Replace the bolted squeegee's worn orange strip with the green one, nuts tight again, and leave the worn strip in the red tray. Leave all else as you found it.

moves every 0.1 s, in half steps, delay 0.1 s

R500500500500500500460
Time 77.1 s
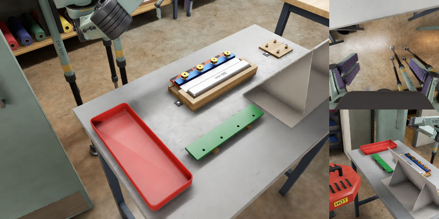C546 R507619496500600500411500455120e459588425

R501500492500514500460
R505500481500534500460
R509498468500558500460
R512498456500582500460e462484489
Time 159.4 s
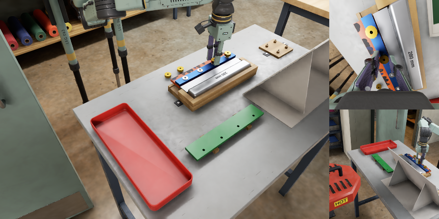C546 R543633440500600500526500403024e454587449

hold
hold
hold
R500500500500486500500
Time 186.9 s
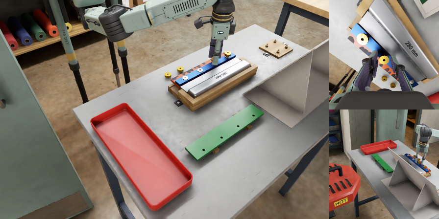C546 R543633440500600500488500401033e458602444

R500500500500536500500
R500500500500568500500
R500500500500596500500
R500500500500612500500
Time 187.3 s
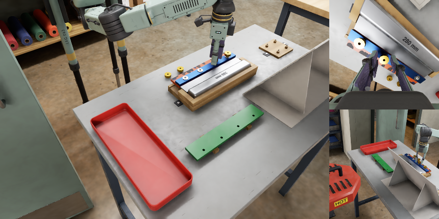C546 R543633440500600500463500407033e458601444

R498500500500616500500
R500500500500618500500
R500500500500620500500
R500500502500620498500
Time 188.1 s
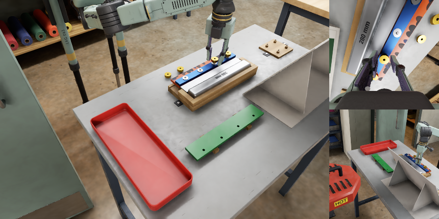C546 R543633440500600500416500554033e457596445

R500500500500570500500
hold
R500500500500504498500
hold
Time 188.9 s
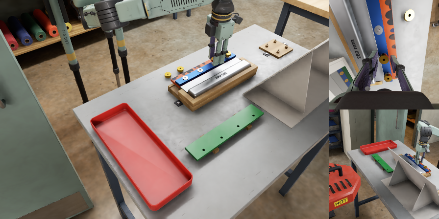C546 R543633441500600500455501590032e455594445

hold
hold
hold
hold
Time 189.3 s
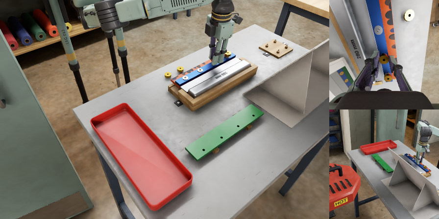C546 R543633441500600500455501590024e455594445

hold
R500500500500494500500
R500500500500470500500
R500500500500442502500
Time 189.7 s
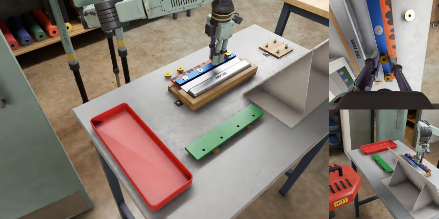C546 R543633441500600500454501589023e455594445

R500500500500412502500
R500500500500392500500
R500500500502384500500
R500500500500382500500
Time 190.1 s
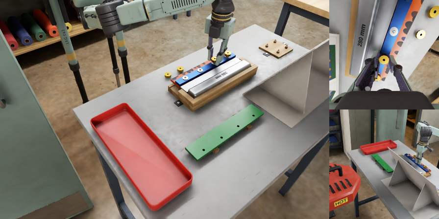C546 R543633440500600500411500546023e456596445

R502500500500380500500
R502500500500382500500
R500500500500384500500
R500500500500382500500
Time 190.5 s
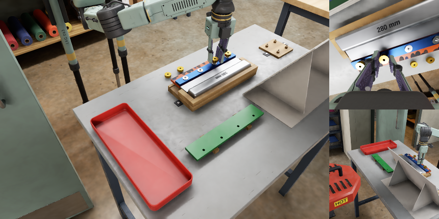C546 R543633440500600500409500459023e457599444

R500500500500380500500
R500498500500388500500
R500496500498430500500
R500492502
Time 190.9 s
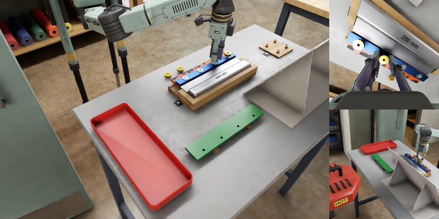C546 R543633440500600500473501404023e458602443

R500494502500496500500
hold
hold
R497486507500514500500
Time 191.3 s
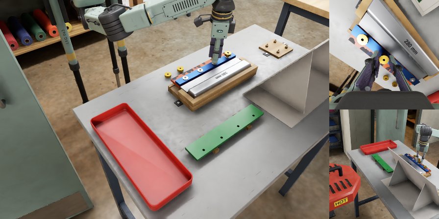C546 R543632441500600500483500401023e458601444

R494474513500530500500
R486480528500558500500
R480494543500586500500
R477498550500600500500
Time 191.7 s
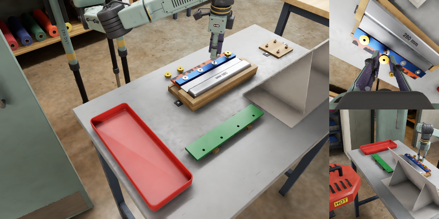C546 R542628444500600500460500408023e457599444

R475498552502606502500
R475502552502608502500
R479504548502608500500
R485516535502608500500
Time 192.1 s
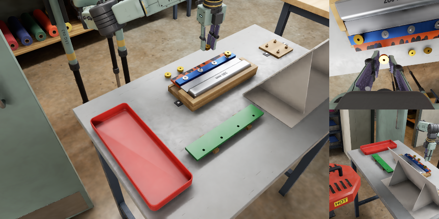C546 R537628455500600499407500463023e452595443

R490530518502608500500e480480503
R497540507502608500500e484484502
R500542502500606500500e497512492
R500542500500600500500e498520488
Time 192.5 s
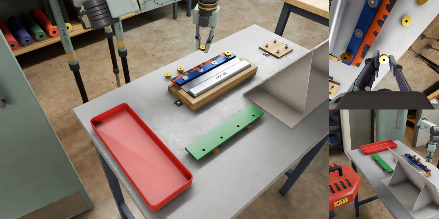C546 R534634460500600500410500543023e447591443

R500542500500592500500
R500532500500572500500
R500520500500546498500e497512494
R500516498500524498500e501524490
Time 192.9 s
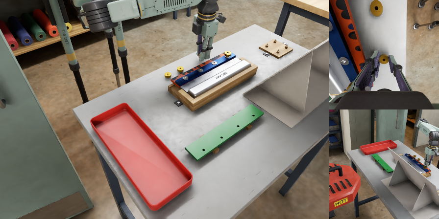C546 R534643460499600500456500590023e447593442

R500516498e502526490
R500508500
hold
hold
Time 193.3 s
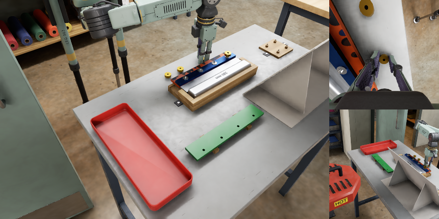C546 R534646460500600500466500594023e447597440

R500500500
R500500500500500500512
hold
hold
hold
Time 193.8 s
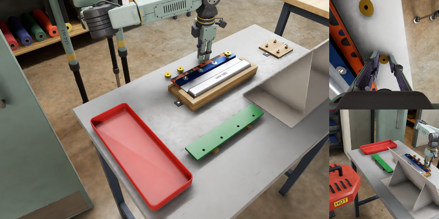C546 R534646460500600500466500594028e447597440

R500496500
R500476500500506500500
R500454500500520500500
R500440500500554500500
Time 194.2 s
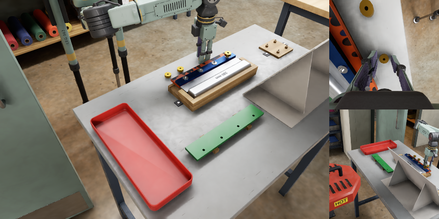C546 R534644460500600500467500595036e447596441

R502436500500586500500e505468518
R508438499500606500500e513476518
R519448493502612500500e521478521
R540470484502616500500e542494522
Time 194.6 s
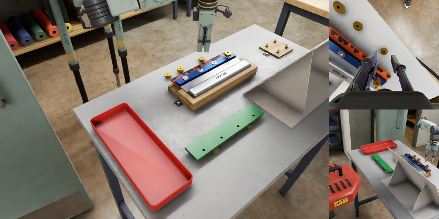C546 R535630460500600500524500597036e448589444

R559492477500614502500e559502528
R567506474500612502500e564500535
R569504474498614500500
R563506474498614498500
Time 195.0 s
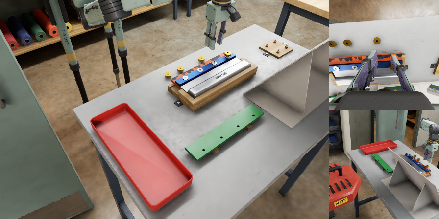C546 R547626455499600501590500544036e459588451

R553508478498612498500
R530516487498614498500
R510522497498612500500
R500522498498610500500
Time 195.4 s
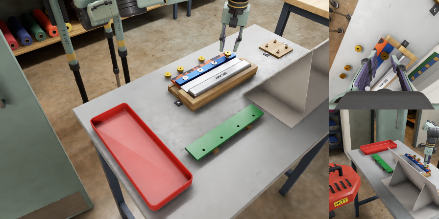C546 R557628451500600501592501460036e470589458

R500522500500604498500
R500518500500584498500
R500512500500556500500
R502506500500530500500
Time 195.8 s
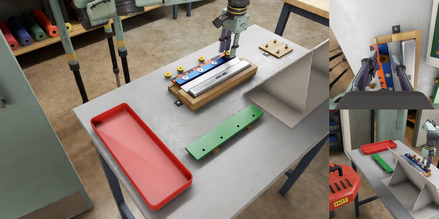C546 R557633451500600500540500408036e468588458

R500502500
hold
hold
hold
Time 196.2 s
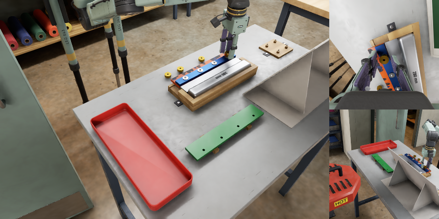C546 R557634451500600500527500404036e468588458

hold
hold
R500500500500500500479
hold
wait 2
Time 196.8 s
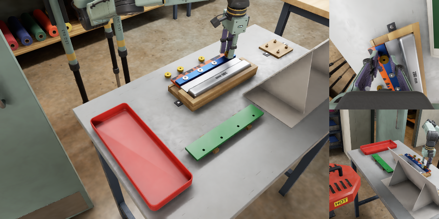C546 R557634451500600500528500404026e468588458

hold
hold
hold
hold
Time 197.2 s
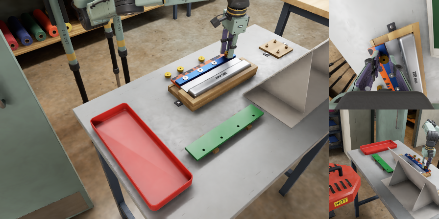C546 R557634451500600500527500404024e468588458

R500500500500488500500
R502500500500464500500
R502500500500436500500
R502500500500408500500
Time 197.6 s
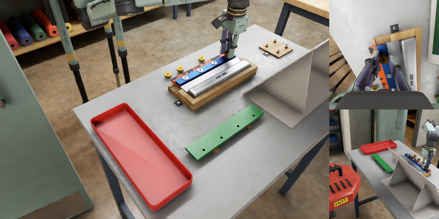C546 R557634451500600500545500410023e468588457

R502500500500390500500
R502500500500386500500
R500500500500384500500
R500500500500386500500
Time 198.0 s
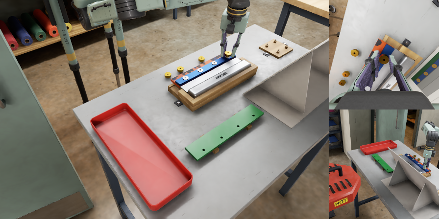C546 R557634451500600500596500471023e469591456

R500500500500384500500
R502500500500386500500
R502500500500384500500
R500500500500384500500
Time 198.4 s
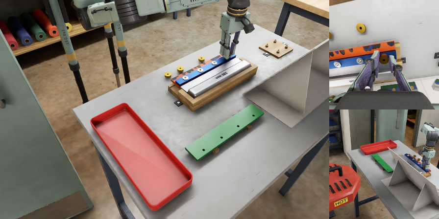C546 R558634451500600500583500555023e470594455

R500500500500386500500
R500500500500384500500
R502500500500386500500
R502500500500384500500
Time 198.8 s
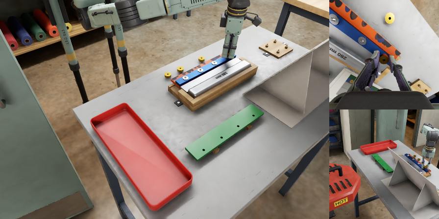C546 R557633451500600500512500599023e470596454

R502500500500384500500
R502500500500384500500
R502500500500382500500
R502500500502384500500
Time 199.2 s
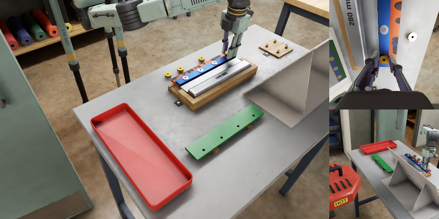C546 R557633451500600500430500572023e471598454

R502500500502388500500
R502500502500384500500
R502500502500386500500
R502500502500384500500
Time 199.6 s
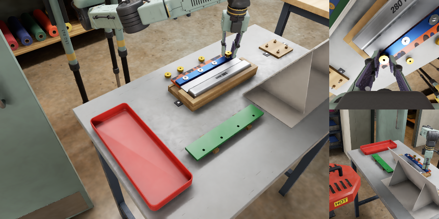C546 R557633451500600500400500493023e471600453

R502500502500386500500
R502500502502384500500
R502500502500386500500
R500500502500386500500
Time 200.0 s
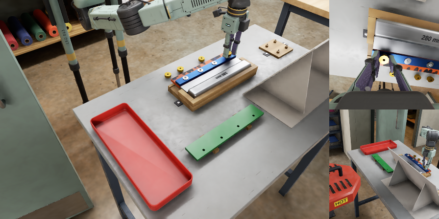C546 R557633451500600500441500419023e472601453

R500500502500412500500
R500500502500454500500
hold
hold
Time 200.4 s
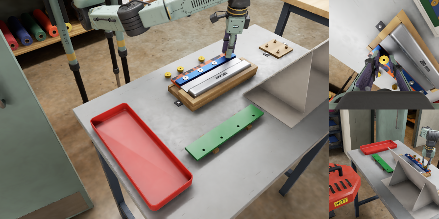C546 R558633451500600500488500401023e472602453

R500500502500500500510
R500500502500500500509
hold
hold
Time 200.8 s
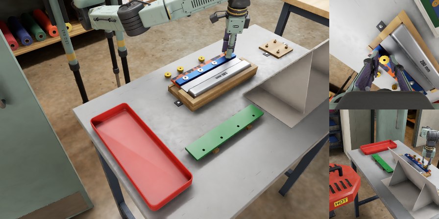C546 R558633451500600500489500401031e472602453

R500500498500504500500
R500500498500524500500
R500500500500550500500
R500500500500580500500
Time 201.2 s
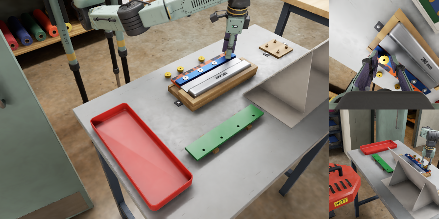C546 R558633451500600500477500403033e472602453

R500500500500604500500
R500500500500614500500
R500500500500616500500
R500500500502616500500
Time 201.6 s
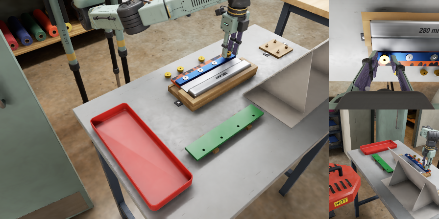C546 R558633451500600500415500448033e472601453

R500500500500616500500
R500500500500618500500
R500498502500618500500
R500500500500618500500
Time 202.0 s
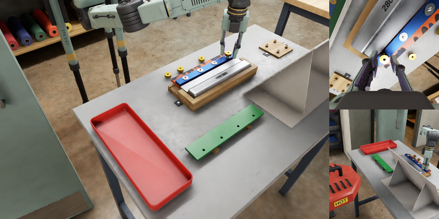C546 R558633451500600500405500532033e471599454

R500500500500618500500
R500500500500616500500
R500500500500616500500
R500500500500618500500
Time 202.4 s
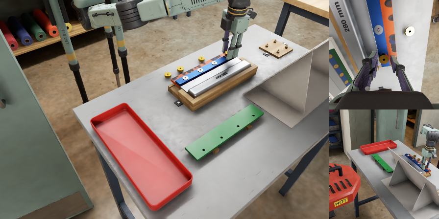C546 R558633451500600500465500594033e471597454

R500500500500618500500
R500500500500616500500
R500500500500618500500
R500500500500614500500
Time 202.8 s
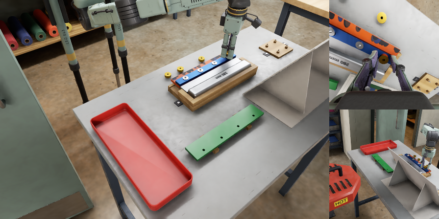C546 R558633451500600500551500586033e470595455

R500500500500616500500
R500500500500618500500
R500498500500618500500
R500500500500616500500
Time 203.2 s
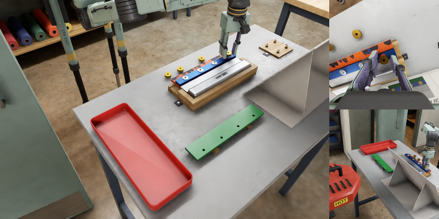C546 R558633451500600500599500515033e470593456

R500500500500616500500
R500500500500618500500
R500500500500616500500
R500500500500616500500
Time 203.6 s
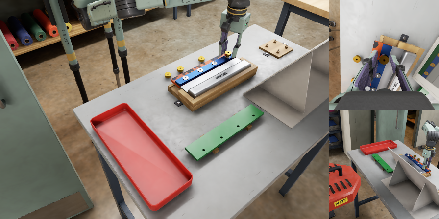C546 R558633451500600500574500433033e469590457

R500498500500610500500
R500500500500570500500
hold
hold
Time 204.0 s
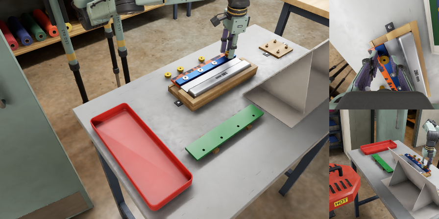C546 R558633451500600500520500402033e469587458

hold
R500498500500500500482
hold
R500500500
hold
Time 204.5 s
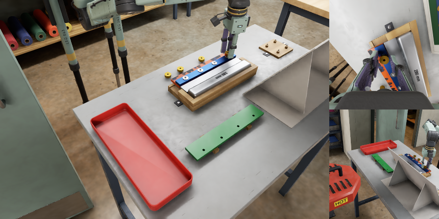C546 R558633451500600500520500402027e469587458

hold
hold
hold
hold
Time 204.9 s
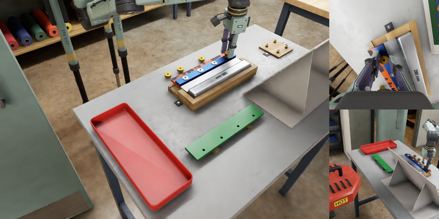C546 R558633451500600500520499402024e469587458

R498500500502488500500
R498500500502466500500
R500500502500436502500
R500500500500406502500
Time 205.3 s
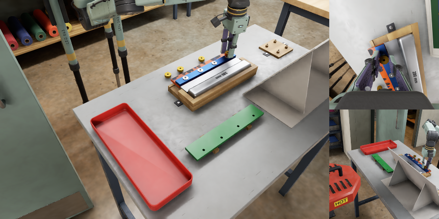C546 R558633451501600500531500405024e468588458

R500500500500388500500
R500500500500382500500
R500500500500382500500
R500500500500382500500
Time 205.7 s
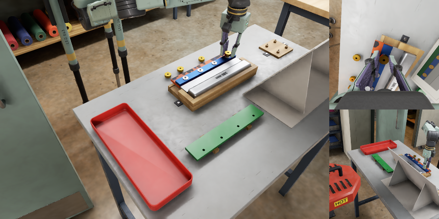C546 R558633451500600500589500455024e469590457

R500500500500382500500
R500500498500382500500
R502500498500382500500
R502500500500384500500
